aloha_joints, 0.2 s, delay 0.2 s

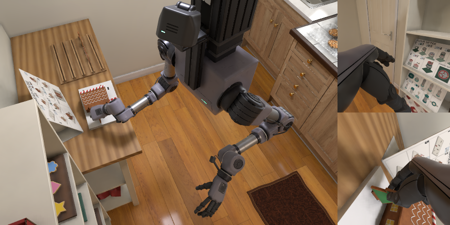R joints -11 12 95 -34 -59 17, 395 -463 80, -14 -58 -80, 97 -24 0, 2, tips 15 38 124, 21 55 125, 5 55 125, -12 43 55, -28 40 51. L joints -52 8 138 -35 -28 90, 297 301 244, 63 -29 -72, -63 -74 -25, 96, tips 15 12 123, 26 -105 124, 5 -106 125, -16 -106 122, -40 -102 103. Torso joints 713. Base. Camera 628 546 1425, -35 -47 -81, -80 60 -1
[-0.907, 0.139, 2.407, -0.615, -0.488, 1.578, 1.00, 0.015, 0.012, 0.123, 0.026, -0.105, 0.124, 0.005, -0.106, 0.125, -0.016, -0.106, 0.122, -0.040, -0.102, 0.103, -0.183, 0.208, 1.666, -0.588, -1.030, 0.302, 0.02, 0.015, 0.038, 0.124, 0.021, 0.055, 0.125, 0.005, 0.055, 0.125, -0.012, 0.043, 0.055, -0.028, 0.040, 0.051, 0.713, 0.000, 0.000, 0.000]

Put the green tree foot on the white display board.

[-0.908, 0.142, 2.407, -0.617, -0.489, 1.583, 1.00, 0.015, 0.012, 0.123, 0.026, -0.105, 0.124, 0.005, -0.106, 0.125, -0.016, -0.106, 0.122, -0.040, -0.102, 0.103, -0.180, 0.202, 1.632, -0.604, -1.004, 0.321, 0.00, 0.018, 0.054, 0.119, 0.020, 0.045, 0.122, 0.005, 0.048, 0.122, -0.012, 0.042, 0.056, -0.027, 0.040, 0.051, 0.713, 0.000, 0.000, 0.000]
